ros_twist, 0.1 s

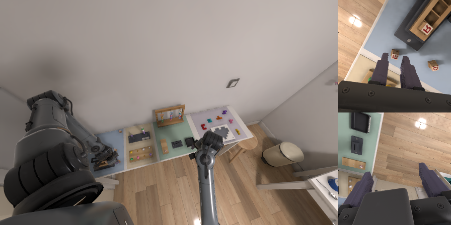R 458 68 300, 0 0 -100, 0 -100 0, 94. L 33 461 62, 0 0 -100, 6 100 0, 27. Base. Camera 207 54 964, 38 43 -82, 75 -66 0

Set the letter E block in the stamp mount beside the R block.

right_twist: {linear: {x: 0.000, y: 0.000, z: 0.000}, angular: {x: 0.00, y: 0.00, z: 0.00}}
right_gripper: {position: 0.094}
left_twist: {linear: {x: -0.004, y: 0.007, z: -0.090}, angular: {x: 0.00, y: 0.00, z: -0.25}}
left_gripper: {position: 0.027}
cmd_vel: {linear: {x: 0.000, y: 0.000}, angular: {z: 0.00}}
